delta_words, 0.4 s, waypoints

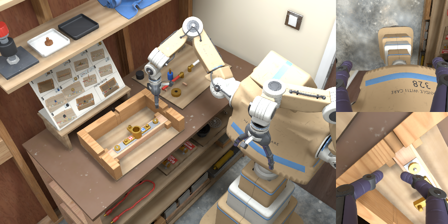R -111 1308 1263, 0 100 0, 4 0 -100, 28, tips 0 -23 146, 0 22 146. L 256 1051 748, 0 100 0, -72 0 70, 126, tips 0 75 146, 0 -74 147. Base. Camera 1446, -3 74 68, 100 4 0

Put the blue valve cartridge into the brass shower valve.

R right 20 away 102 tipaway 0 close 5t500501500i500500500 L left 1 B500500500
